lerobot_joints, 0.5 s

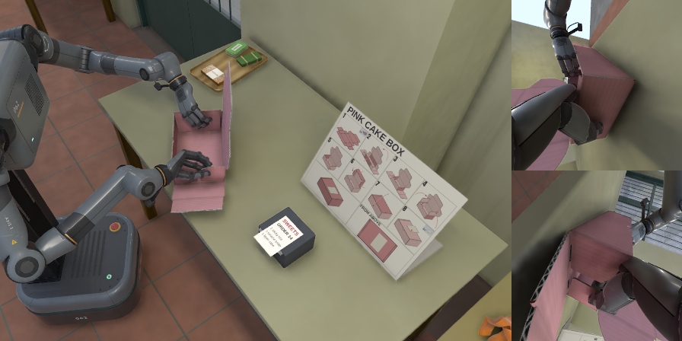R joints 5 35 -33 119 20 -27 -64, 590 -91 64, 93 0 -36, 1 100 1, 0, tips 17 36 123, 24 50 125, 6 51 123, -13 48 121. L joints 15 44 -22 116 60 -56 -68, 587 150 49, 64 -2 -77, 4 100 0, 11, tips 16 -40 121, 26 -69 124, 6 -67 124, -14 -65 121. Torso joints 579. Base. Camera 655 -960 1107, 7 63 -77, 99 -10 0
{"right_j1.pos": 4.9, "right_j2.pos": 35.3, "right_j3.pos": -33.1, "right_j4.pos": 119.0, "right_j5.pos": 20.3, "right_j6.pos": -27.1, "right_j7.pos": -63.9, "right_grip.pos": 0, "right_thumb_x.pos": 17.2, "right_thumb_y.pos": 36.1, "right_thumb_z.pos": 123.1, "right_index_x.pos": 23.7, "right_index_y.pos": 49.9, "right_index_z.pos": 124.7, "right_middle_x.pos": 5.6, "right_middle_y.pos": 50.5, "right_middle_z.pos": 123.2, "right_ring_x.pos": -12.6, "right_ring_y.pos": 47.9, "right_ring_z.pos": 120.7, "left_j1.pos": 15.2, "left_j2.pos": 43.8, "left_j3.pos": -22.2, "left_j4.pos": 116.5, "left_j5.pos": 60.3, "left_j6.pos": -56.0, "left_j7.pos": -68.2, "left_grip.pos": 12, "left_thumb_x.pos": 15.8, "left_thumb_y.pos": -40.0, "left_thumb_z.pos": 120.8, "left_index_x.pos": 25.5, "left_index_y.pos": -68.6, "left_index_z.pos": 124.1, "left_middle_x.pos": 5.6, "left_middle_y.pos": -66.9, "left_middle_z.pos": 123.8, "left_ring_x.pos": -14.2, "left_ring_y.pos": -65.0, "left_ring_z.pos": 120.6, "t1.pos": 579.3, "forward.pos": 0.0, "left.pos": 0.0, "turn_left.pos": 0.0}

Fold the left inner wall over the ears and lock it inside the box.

{"right_j1.pos": 4.6, "right_j2.pos": 34.9, "right_j3.pos": -33.1, "right_j4.pos": 118.6, "right_j5.pos": 19.5, "right_j6.pos": -26.6, "right_j7.pos": -64.2, "right_grip.pos": 0, "right_thumb_x.pos": 20.4, "right_thumb_y.pos": 55.4, "right_thumb_z.pos": 116.0, "right_index_x.pos": 22.7, "right_index_y.pos": 33.7, "right_index_z.pos": 117.3, "right_middle_x.pos": 5.6, "right_middle_y.pos": 46.2, "right_middle_z.pos": 120.9, "right_ring_x.pos": -13.0, "right_ring_y.pos": 47.8, "right_ring_z.pos": 120.8, "left_j1.pos": 24.3, "left_j2.pos": 43.5, "left_j3.pos": -23.0, "left_j4.pos": 107.7, "left_j5.pos": 72.4, "left_j6.pos": -67.8, "left_j7.pos": -64.0, "left_grip.pos": 0, "left_thumb_x.pos": 21.6, "left_thumb_y.pos": -65.4, "left_thumb_z.pos": 108.5, "left_index_x.pos": 24.6, "left_index_y.pos": -51.6, "left_index_z.pos": 118.8, "left_middle_x.pos": 5.6, "left_middle_y.pos": -57.2, "left_middle_z.pos": 120.3, "left_ring_x.pos": -14.1, "left_ring_y.pos": -62.2, "left_ring_z.pos": 119.9, "t1.pos": 579.2, "forward.pos": 0.0, "left.pos": 0.0, "turn_left.pos": 0.0}
